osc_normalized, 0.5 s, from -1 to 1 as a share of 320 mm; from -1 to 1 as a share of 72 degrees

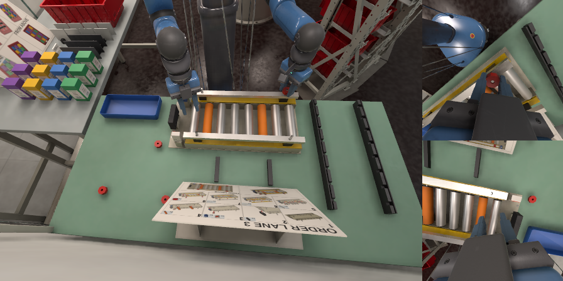R 379 -163 186, 20 4 -98, 18 -98 0, 33. L 307 212 122, 0 0 -100, 87 48 0, 29. Base. Camera 777 -104 730, -44 0 -90, 12 99 -6

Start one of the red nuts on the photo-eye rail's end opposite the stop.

[0.000, 0.000, 0.000, 0.000, 0.000, 0.000, 0.29, 0.002, 0.003, -0.012, 0.000, 0.000, 0.000, 0.61, 0.000, 0.000, 0.000]
